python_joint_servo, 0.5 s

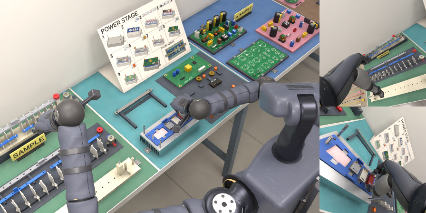R joints 63 24 -76 111 20 -105 62, 535 -87 65, 12 -33 -94, 99 5 11, 18, tips 15 24 124, 15 69 125, 6 45 62, -10 43 56, -22 42 51. L joints 98 67 -59 93 74 -97 30, 540 421 353, 0 0 -100, -99 -17 0, 96, tips 15 12 123, 21 -106 124, 4 -106 125, -13 -107 122, -28 -104 102. Torso joints 628. Base. Camera -208 688 1333, 49 -44 -75, -65 -76 1
right.servo_j([1.103, 0.421, -1.319, 1.946, 0.350, -1.838, 1.085])
right.gripper.move(0.018)
right.move_thumb(0.015, 0.024, 0.124)
right.move_index(0.015, 0.069, 0.125)
right.move_middle(0.006, 0.045, 0.062)
right.move_ring(-0.010, 0.043, 0.056)
right.move_little(-0.022, 0.042, 0.051)
left.servo_j([1.713, 1.166, -1.035, 1.631, 1.292, -1.694, 0.530])
left.gripper.move(0.096)
left.move_thumb(0.015, 0.012, 0.123)
left.move_index(0.021, -0.106, 0.124)
left.move_middle(0.004, -0.106, 0.125)
left.move_ring(-0.013, -0.107, 0.122)
left.move_little(-0.028, -0.104, 0.102)
torso.move(0.628)
base.move(0.000, 0.000, 0.000)

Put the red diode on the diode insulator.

right.servo_j([1.109, 0.401, -1.286, 1.896, 0.433, -1.849, 1.040])
right.gripper.move(0.002)
right.move_thumb(0.015, 0.034, 0.122)
right.move_index(0.016, 0.059, 0.123)
right.move_ring(-0.010, 0.042, 0.056)
right.move_little(-0.021, 0.041, 0.051)
